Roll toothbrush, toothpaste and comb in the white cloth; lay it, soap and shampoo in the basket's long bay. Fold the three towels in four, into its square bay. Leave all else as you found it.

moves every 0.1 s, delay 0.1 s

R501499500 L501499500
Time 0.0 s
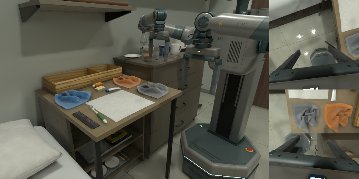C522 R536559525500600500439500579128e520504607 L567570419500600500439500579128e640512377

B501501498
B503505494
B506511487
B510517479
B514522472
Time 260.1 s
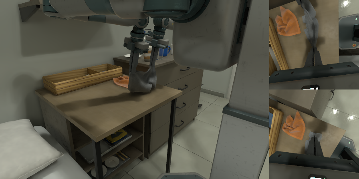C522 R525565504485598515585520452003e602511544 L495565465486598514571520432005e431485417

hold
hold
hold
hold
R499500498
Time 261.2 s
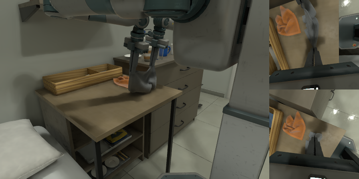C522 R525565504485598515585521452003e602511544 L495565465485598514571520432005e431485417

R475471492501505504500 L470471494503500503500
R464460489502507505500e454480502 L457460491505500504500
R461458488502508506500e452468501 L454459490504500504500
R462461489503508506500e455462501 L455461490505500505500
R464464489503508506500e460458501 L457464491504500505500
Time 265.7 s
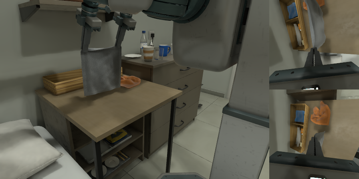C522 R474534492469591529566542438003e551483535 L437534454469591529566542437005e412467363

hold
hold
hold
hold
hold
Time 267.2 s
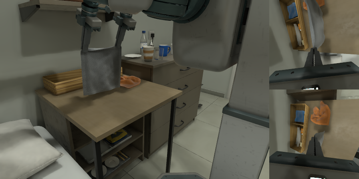C522 R474534492469591529566542438003e551483535 L437534454469591529566542437005e412467363

hold
R498502504 L497502503
R495505507 L494506506
R494509508 L492509507e499505503
R495511507 L494511506e498506501
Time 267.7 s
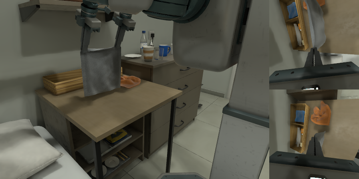C522 R472535494469591529566542438003e551484535 L436535455470591529566542437005e412468364

R498512504 L496512503e499506502
R501514501 L500513500
R505515497 L504515496
R509517492500500500500 L509516492500500500500
R515519487499500499500 L514519486
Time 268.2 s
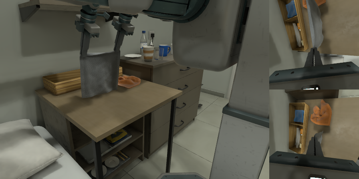C522 R472542494469591529566542438003e551488536 L436541455469591529566542437005e412471364

R518520484 L518520483499500499500
R521521482499500498500 L520522481
R521523481499500498500 L521523481498499498500
R522524480498500498500 L521523480498499498500
R521524481498501498500 L521524480497500498500
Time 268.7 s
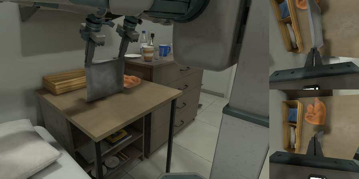C522 R479550488471592527567540437003e551493535 L442550449471592528566540437005e411476364

R522525481498501498500 L521524480498500498500
R522525481498500497500 L521525480498500498500
R521525481498500497500 L521524481498500497500e500515501
R520524482497500497500 L520524481497500497500e499514501
R520524482497500497500 L519524482497500497500e500514501
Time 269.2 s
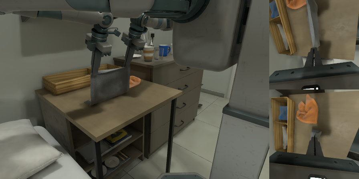C522 R488561479474594524568535436003e551502534 L451561440475593525568535436005e411483364

R520524482497500497500 L519524482497500498500
R520525483498500497500 L519525482497500498500
R519524483498500497500 L519524482497500498500
R519525483497500497500 L519524483497500497500
R517523484497500497500 L518523484497500497500
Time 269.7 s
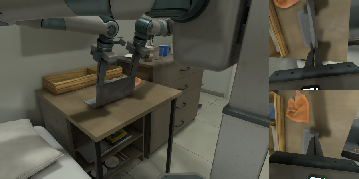C522 R495571473477595521569531435003e551509532 L458571434477595521569531435004e411489365

R513517489 L512516489
hold
L503502498
hold
hold
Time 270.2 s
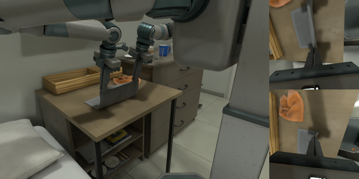C522 R498576469479596519570528434003e552514531 L462576431480596519570528434004e411494365

hold
R494499506497501496500 L494499505496500497500
R486499513494501493500 L487499511493500493500
R479500519491501490500 L481499517490500490500
R477501521489500489500 L478500519490500489500
R475503522489500489500 L477503519490500488500
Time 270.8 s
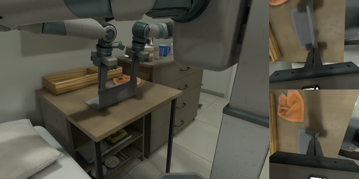C522 R494576473487598512571518432003e553512533 L457576434487598512571517432004e411491365

R475505523489500489500 L476505519490500488500
R474510522489500489500 L476510520489500488500
R474514522488500488500 L476514520489500489500
R474519522488500488500 L477519520489500489500e505508528
R475522523488500489500 L478522519489500489500e506512529
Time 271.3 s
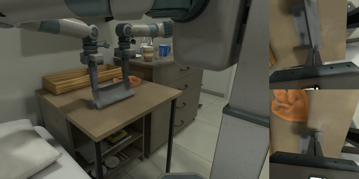C522 R483580482504600496572494431003e550512531 L447580442504600496572494431004e412492371

R479525521489500489500 L481524517489500489500
R482526518490500489500 L484525515489500489500
R486524514491500490500 L487523512490500490500
R488522511492500491500 L490521509492500492500
R491520509493500493500 L492519507493500493500
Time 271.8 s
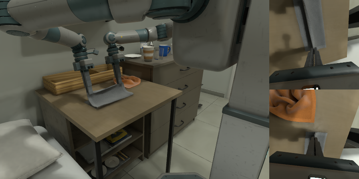C522 R474590489519596481570473434003e543516525 L440590449520596481570473433004e415498381

R494518508494500493500 L494518506493500493500
R496516506494500493500 L496516504493500493500
R497514504494500494500 L498514503493500494500
R499509502496500496500 L499509501495500496500
R500504500498500498500
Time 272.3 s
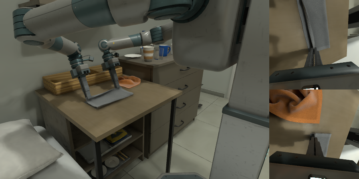C522 R471598493530591470565458437003e534521517 L437598452531591471566458437004e420506392

hold
hold
hold
hold
R501499500500499500507 L500498500500500500510
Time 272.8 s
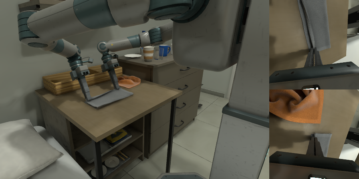C522 R471599493531590469565456438003e534521516 L437599452531590470565456438004e420507392

R501498500500499500517 L501498500500500500515
R501497500 L501497500
R501496500500500500506 L501496500500500500506
R501495501 L500495501
R500492501 L498494503
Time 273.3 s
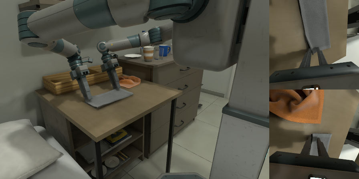C522 R471598493531590470565456438026e534520516 L437598452532590470565456438025e420506392

R498487502 L493492508
R497482504500500500504 L488489512500500500504
R498475506502498503500 L490481513502498502500e502489511
R500472508503497505500 L494475511503497505500
R502477506 L499478506503497505500
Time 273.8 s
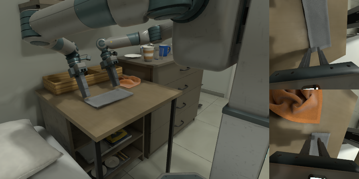C522 R470593494531590470566457438030e533518517 L433595455532590470566456438029e421505395

L501486503
hold
hold
hold
L501499499
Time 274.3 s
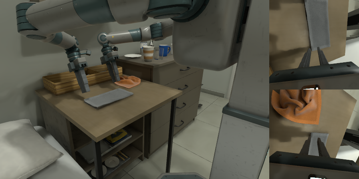C522 R470588496528592473569461439030e535514520 L433589457528592473569461439029e419500394

R507496502500496502503 L505498501500496502503
R515493507500490506500 L511496505500490505500
R523490513499484509500 L518494510499484508500
R528489516499481511500 L522493513499481510500
R530489516499480511505 L523494514500480511500
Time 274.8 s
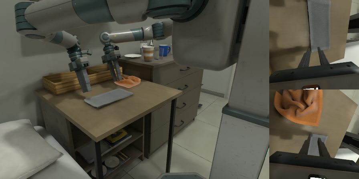C522 R473586498526593475576464445033e540513524 L435589458527593476576464445032e419499393

R530489515499479511500 L523495514500479511500e502490508
R529489515499479511500 L524496513500479510503
R529490515499479511500 L524497514500479510500
R530490515499480511505 L524498514500479510500
R530492514499480511500 L524498514500479510500
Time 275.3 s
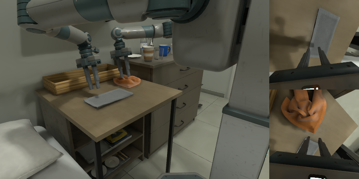C522 R486582505516597481594480474043e561511536 L446587465518597482594478474035e420495397

R530493514499480511500 L524498514500479510503
R529494514499479511500 L525498514500479510500
R529495514499479510503 L525499514500479509500
R529495514500479509500 L525500515500479508500e512497522
R529496514501479508500 L525501515501478507500e513498523
